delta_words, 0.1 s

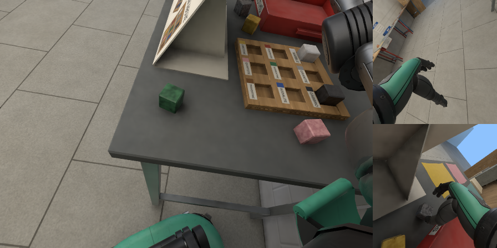R 234 228 686, -5 99 10, -44 -11 89, 66, tips 15 6 125, 24 87 125, 7 87 125, -10 40 66, -22 40 59. L -529 190 11, 0 100 0, 40 0 -91, 96, tips 15 12 123, 21 -106 124, 4 -106 125, -13 -107 122, -28 -104 102. Base. Head -25 42. Camera 302, 11 85 52, 99 -13 0

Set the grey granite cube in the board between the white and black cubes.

R down 1 tipaway 0 open 1t500500500i500500500m500500500l500500500 L right 0
